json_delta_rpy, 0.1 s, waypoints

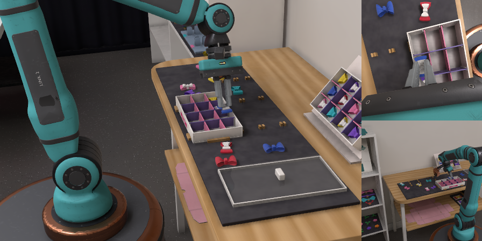R 489 75 72, 15 -34 -93, -92 -40 0, 12. Camera 676 -1183 658, -22 87 -45, 97 22 -5

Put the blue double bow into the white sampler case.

{"arm": {"position": {"x": 0.0, "y": 0.0, "z": -2.0}, "grip": 0.09}}
